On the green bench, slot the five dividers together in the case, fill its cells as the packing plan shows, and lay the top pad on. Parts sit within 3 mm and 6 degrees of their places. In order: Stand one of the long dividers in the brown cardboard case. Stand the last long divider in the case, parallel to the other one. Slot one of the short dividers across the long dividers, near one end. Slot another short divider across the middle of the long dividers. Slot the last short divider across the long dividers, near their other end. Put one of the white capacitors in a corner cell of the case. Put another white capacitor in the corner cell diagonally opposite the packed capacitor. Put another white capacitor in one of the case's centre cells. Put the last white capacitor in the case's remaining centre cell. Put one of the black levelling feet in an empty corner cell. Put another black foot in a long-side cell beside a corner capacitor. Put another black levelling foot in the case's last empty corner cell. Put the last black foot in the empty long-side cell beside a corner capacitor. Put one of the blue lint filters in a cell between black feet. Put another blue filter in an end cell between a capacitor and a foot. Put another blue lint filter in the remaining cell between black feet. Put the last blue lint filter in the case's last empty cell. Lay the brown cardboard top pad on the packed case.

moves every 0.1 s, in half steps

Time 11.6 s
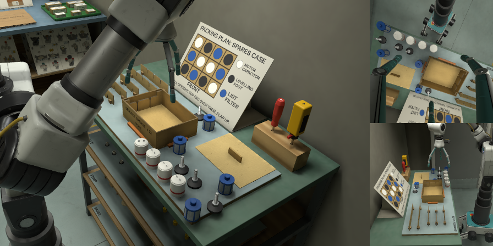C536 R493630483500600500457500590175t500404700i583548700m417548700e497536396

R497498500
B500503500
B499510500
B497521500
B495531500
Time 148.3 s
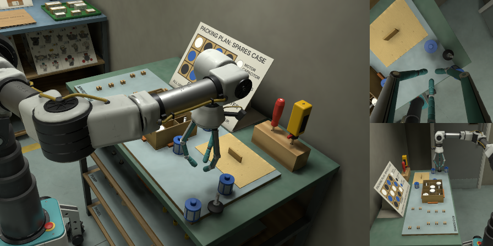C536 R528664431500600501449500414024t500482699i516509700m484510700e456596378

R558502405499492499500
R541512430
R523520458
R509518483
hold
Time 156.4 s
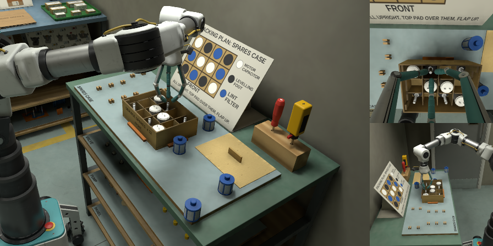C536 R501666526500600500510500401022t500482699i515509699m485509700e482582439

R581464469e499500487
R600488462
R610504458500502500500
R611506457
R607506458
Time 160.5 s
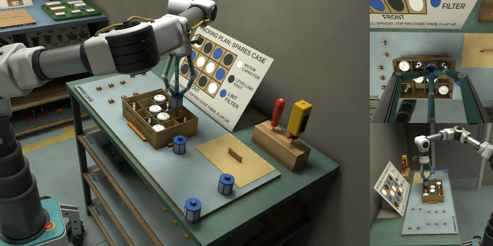C536 R507654515500600500510500401011t500488698i510506698m490505698e479579430

hold
hold
hold
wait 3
R497516503
R497538503e504512501
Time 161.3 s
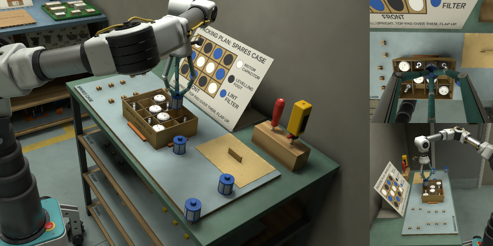C536 R507656515500600500510500401011t500488698i511506699m491506698e480579430

R496560501
R497568500
R496566499
R496558501
R496540501
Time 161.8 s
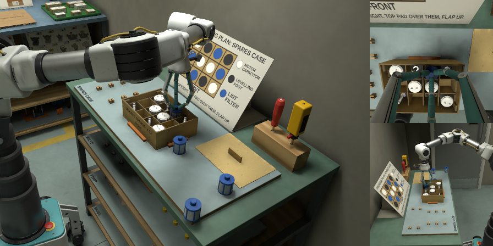C536 R507670515500600500510500401011t500488698i511506699m491506698e481584430

R496526501t500508497i488492495m512494495
R497512500t500503500i496497499m504498499
Rt500499500i501500500m499500500
Rt500499500i501501500m499501500
Rt500498500i502501500m499501500
Rm499501500
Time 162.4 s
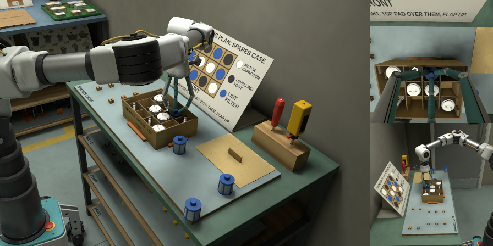C536 R507673515500600500510500401016t500486699i513508699m489507699e482586430

Rt500499500
hold
R496494501t500499500i501501500m498501500
R496472501t500498500i502501500m497501500
R497450497t500496501i503502501m496502501
R502438473t500496501i503502501m496502501
R504442443499502499500i503501500
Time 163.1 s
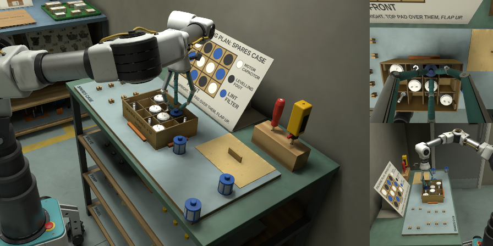C536 R507667514500600500510500401024t500481699i516510700m484509699e481584429

R507464415t500498500e479490426
R507486398500502500500e475504410
R509502388500502500500e471514403
R510508387499504501500e469520408
R510508393
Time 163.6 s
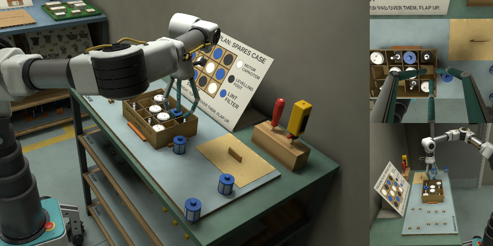C536 R510663491500600500508500400028t500480699i518510699m483510700e475584409

R506508405
R503516434499502499500
R501522463
R500518486
hold
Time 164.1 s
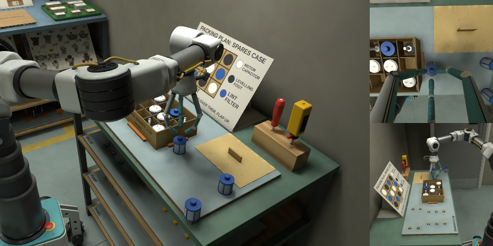C536 R512667477501600500507500400028t500480699i518510699m483510700e470588398

hold
hold
R499508501500500500500
R499518501501500501500
R499528501
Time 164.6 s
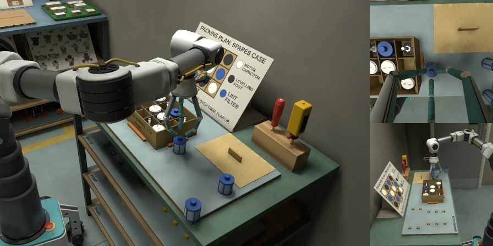C536 R512670477500600500507500400028t500480699i518510699m483510700e470589398

R497526500t500503500i498499500m503498500
R497522500t500508500i493496500m508496500
R496514501t500501500i499500500m502499500
Rt500505498i493496498m507496497
R496502501t500502500i498499500m502498500
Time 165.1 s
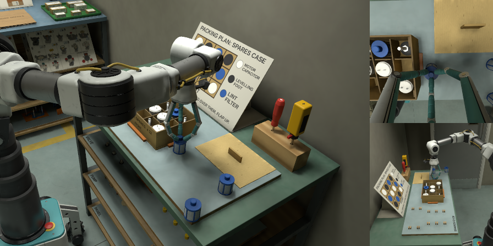C536 R512674477500600500507500400015t500485698i512507698m489506698e471591398

Ri497498501m503498501
Rt500499500i499500500m501500500
Rt500504498i492495497m508495496
Rt500507497i489494495m511494494
R499498501m510495496
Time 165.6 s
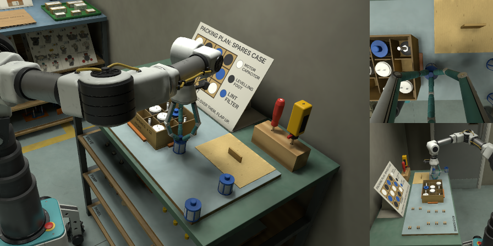C536 R512674477500600500507500400011t500486698i511506699m491505698e471591398

R499492501t500509497i489494496m510495496
R499468501
R497436500m511494496e494478500
R496404501i488493495e490466498
R494386506499498501500t500509497
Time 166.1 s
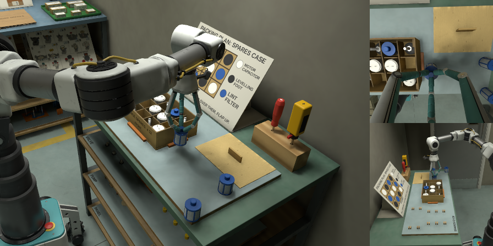C536 R512663477500600501507501400011t500487698i511506699m491505698e470587398

R485392531499490501500i487493495m512493495
R476414559497480500500
R465454584499470499500t500510497i487492495m513493495
R460492594499466499500
R466520574500472500500i486492494e522498548
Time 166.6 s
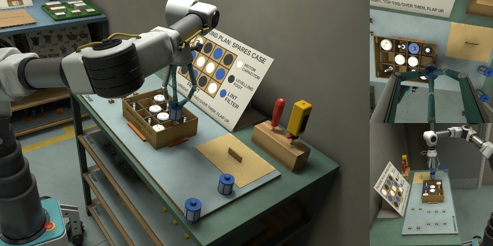C536 R506651492500600499525499403011t500487698i510506699m491505698e473580408

R479528548500482500500t500510497i486491494m514492495e514502529
R488520520i485491494
Rt500511497m514492494
Rm515492494
R499498501
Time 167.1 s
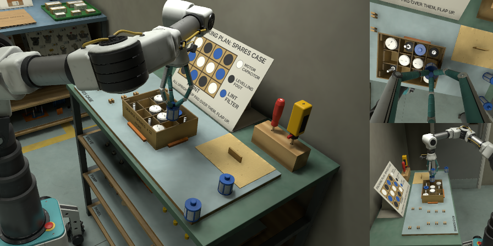C536 R504654496500600499530499405010t500487698i510506699m491505699e475580412

hold
hold
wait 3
R496516499
R496536499
R494560497501498501500
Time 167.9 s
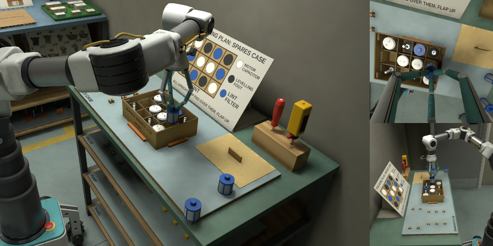C536 R504658495500600500530500405010t500487698i510506699m491505699e475581412

R494568500
R496568501
R496558501
R496540501
R497526500t500508497i488493495m511494495
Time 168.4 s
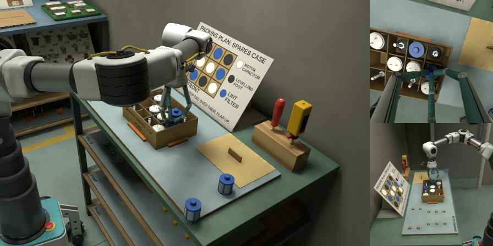C536 R504672495499600500531500405010t500487698i510506699m491505699e477588411

R497512500t500503499i496498499m504498499
Rt500499500i501500500m499500500
Rt500499500i501501500m499501500
Rt500498500i502501500m499501500
Rt500498500m499501500
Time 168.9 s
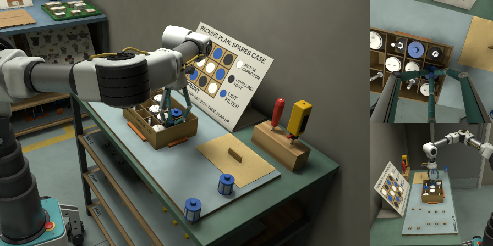C536 R504673495499600500531500405015t500485698i513507699m489507699e477588411

hold
Ri501500500m497501500
R496494501i502501500m497502500e499494501
R496470501t500499500m497502500
R500446497500502500500t500496501i504502501m496502501
R513434479499512499500
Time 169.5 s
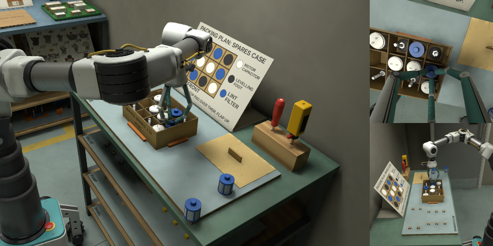C536 R504669495499600500531501405022t500482699i515509699m485509699e476586411

R529442455499524499500m497501500
R544464433500534500500i501501500
R552484422500540500500
R557498415500542500500e480514453
R557500415499542499500e481510460
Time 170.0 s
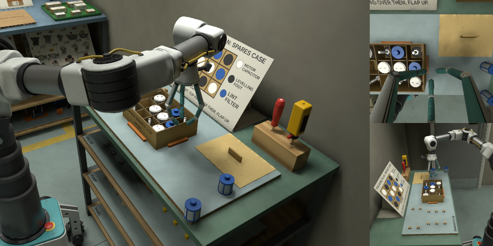C536 R514662481500600500506500400028t500480699i518510700m482510699e472586402

R557500415499544499500e481508463
R555502413499544499500
R557502415499544499500
R555502413499542499500
R557502415499542499500
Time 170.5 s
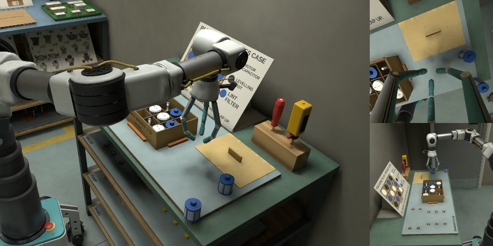C536 R527663461500600500473500404028t500480699i518510700m482510699e468589394

R557500415499542499500
R557500415499544499500
R555500416499544499500e496504493
R552502419499542499500
R547504427499536499500
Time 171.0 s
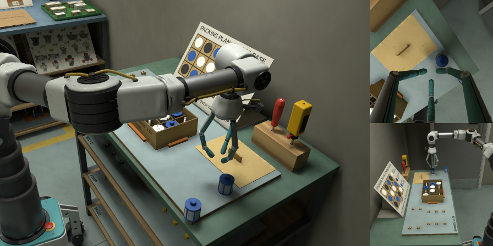C536 R541664442500600500442500418028t500480699i518510700m482510699e466590391

R533514448499526499500
R519520471499516499500
R506516489
R500506497
hold
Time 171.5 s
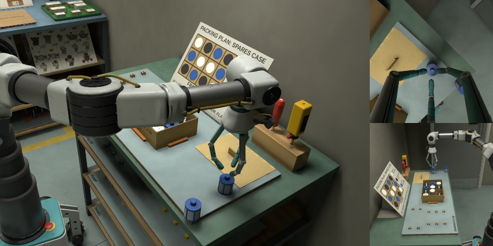C536 R546667435500600500432500426028t500480699i518510700m482510699e467592391

hold
R497508497
R499518493
R497528494
R497528497t500503500i497498500m502499500
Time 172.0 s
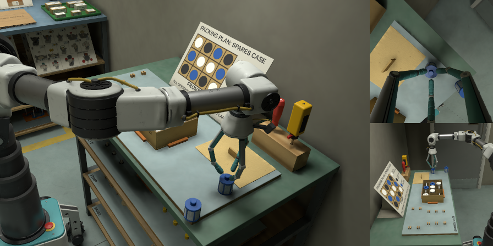C536 R546671434500600499433500426028t500480699i518510700m482510699e467593391

R497522500t500508500i492495500m507496500
R497512503t500501500i498499500m501499500
R497506503t500505498i493496497m507496498
R497502503t500511496i487493494m513493495
Rt500516495i482490493m518490493
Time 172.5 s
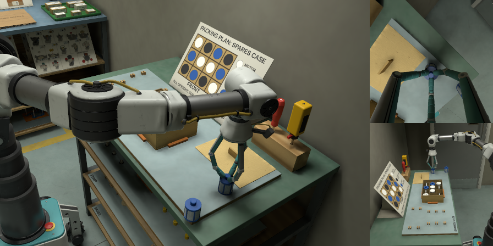C536 R546674434500600499433500426011t500488698i510506698m489507698e467595391

hold
Rt500511497m516490494
Ri485490494
hold
R497492500i485491494
R497468500
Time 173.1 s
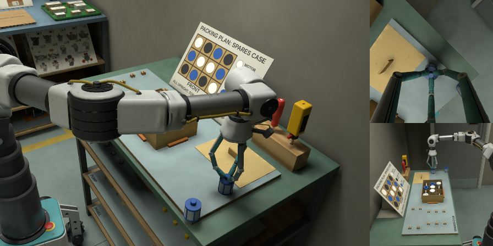C536 R546674434500600499433500426011t500488699i509505698m489506698e467595391

R493436504
R477412522
R458408543500502500500
R437432570501504501500e493476498
R422458586501506501500e492478497
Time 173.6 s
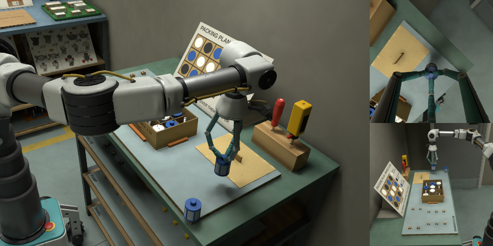C536 R540659440501600500432500427011t500488699i509506698m489506698e465590390

R411480595500508503500
R409486599499508501500
R409488599500508500500
R409488599501508501500
R408488597501508501500e510482521
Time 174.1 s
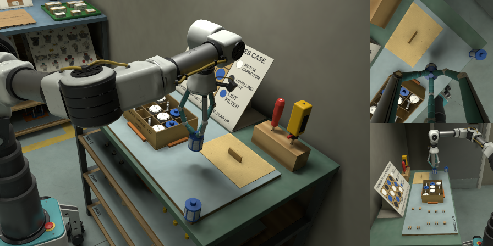C536 R521656462501600500428500431011t500488699i509506698m489506698e465586392

R409490599501508501500
R411488597501508501500
R409488599501506501500
R411488597501506501500
R409488599501508501500e520474553
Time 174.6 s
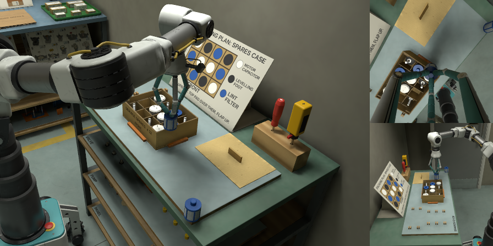C536 R501654484500600500424500435011t500488699i509506698m489506698e469581401

R409488599501508501500e520470561
R411490597501508501500e519468565
R413490595501506501500
R419492586501506501500
R438502565
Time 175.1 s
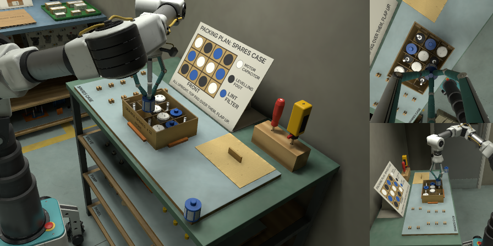C536 R482652505500600500420500440011t500488699i509506698m489506698e474573417

R460514542500504500500
R480516519
R490508507
R496500501503500500500
hold
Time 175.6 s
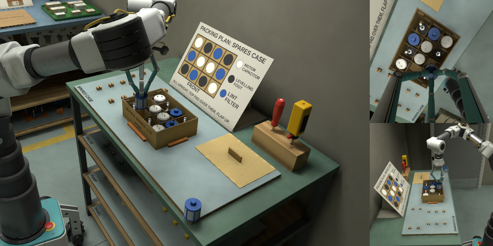C536 R477654510500600500419500441011t500488699i509506698m489506698e475573422

hold
hold
hold
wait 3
R497516500497500500500
R499538499
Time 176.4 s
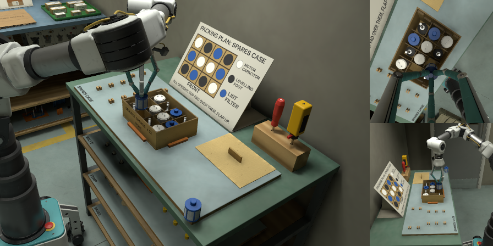C536 R477656510500600500419500441011t500488699i509506698m489506698e475573422

R499560499497502500500e510520504
R499570499
R497566500
R497558500
R497542500
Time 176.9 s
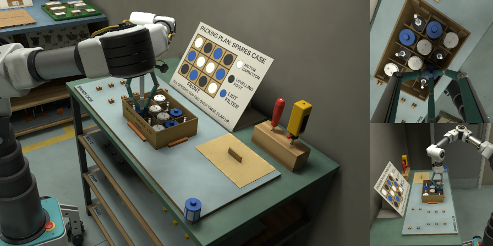C536 R477670510500600499419499442011t500488699i509506698m489506698e478578424

R496526501t500509497i489494496m512493495
R496512501t500503499i496498499m504498499
Rt500499500i501500500m499500500
R499500501t500498500i501500500m499501500
R499500501t500498500i501501500m499501500
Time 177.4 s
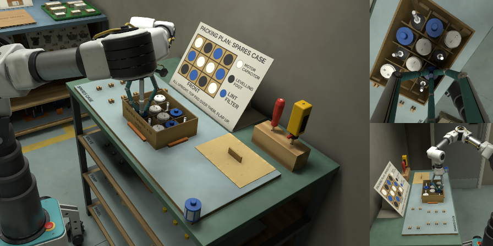C536 R477673510500600499419500442015t500486699i511506699m487507699e478580424

Rt500498500i501501500m499501500
hold
hold
R497466500
R499436493t500498500i502501500m498501500
R512428463t500496500i504502500m497502500
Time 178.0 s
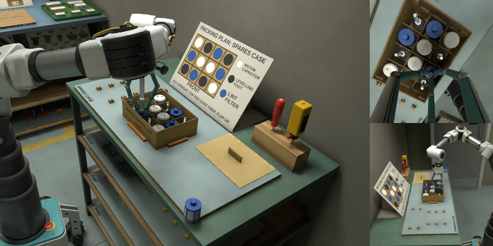C536 R478668510500600500419500442018t500484699i512507699m486508699e478578423

R527444427i505502500m497502500e472498419
R543470395t500498501i504502501e464514393
R549488381t500499501m498501501e458526385
R550500376e455538387
R550502376e451542392
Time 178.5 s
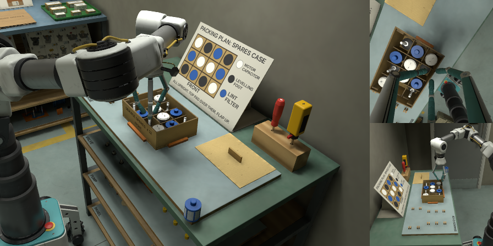C536 R487662488500600500419500442028t500480700i517510700m482510700e470581401

R549502378e449546401
R549500378e446544410
R549500378
R550502376
R552502378
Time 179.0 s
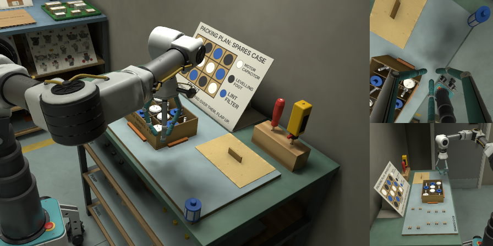C536 R499663460500600500419500442028t500480700i517510700m482511700e458591381

R550502376
R549500378
R549500378499498499500
R550500376
R550502376499500499500
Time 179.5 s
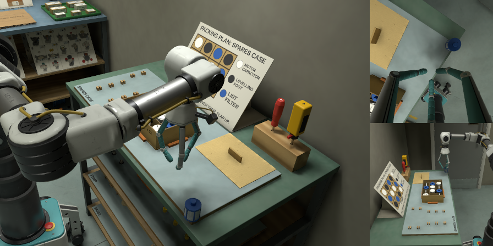C536 R511663432500600501419500441028t500480700i517510700m482511700e447601370

R549502381
R544502390
R533512419
R518522449
R506518477
